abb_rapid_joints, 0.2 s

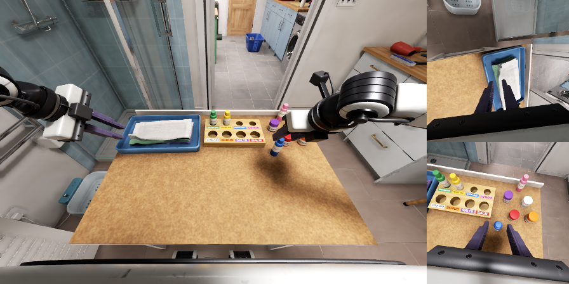R joints 100 63 -98 129 -113 77 69, 470 -243 117, 47 0 -88, 1 -100 0, 52. L joints 81 79 -75 119 -95 68 -51, 479 314 133, 43 -21 -88, 90 2 43, 24. Torso joints 289. Base. Head 0 50. Camera 147 0 473, 64 0 -76, 0 -100 0
T_ROB_R: MoveAbsJ [99.5,62.9,-98.1,129.0,-112.6,76.6,69.1], vmax, fine, tool0;
T_ROB_R: g_MoveTo 51.8;
T_ROB_L: MoveAbsJ [81.2,79.5,-75.1,118.8,-94.8,68.4,-51.4], vmax, fine, tool0;
T_ROB_L: g_MoveTo 23.9;
Set_torso [288.5];
Set_base [0.0,0.0,0.0];
Set_head [-0.1,49.9];

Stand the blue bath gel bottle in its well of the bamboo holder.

T_ROB_R: MoveAbsJ [99.5,63.4,-98.1,129.3,-112.5,76.7,68.9], vmax, fine, tool0;
T_ROB_L: MoveAbsJ [81.3,79.5,-75.2,118.9,-94.9,68.4,-51.4], vmax, fine, tool0;
Set_base [-0.2,0.0,0.0];
